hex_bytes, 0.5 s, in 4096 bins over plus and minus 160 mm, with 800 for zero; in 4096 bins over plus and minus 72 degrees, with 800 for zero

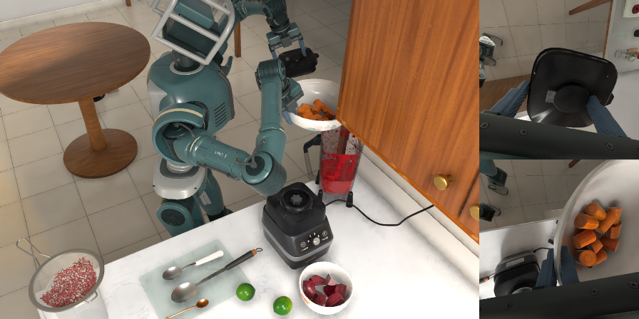R 132 834 1109, 32 92 23, 77 -39 50, 8. L 163 856 1499, 31 95 4, 94 -31 16, 90. Base. Camera 1165, -2 67 74, 100 3 0

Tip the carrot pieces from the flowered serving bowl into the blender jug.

C4593392A80F95C82AFFF8008008008008008005D3800800800
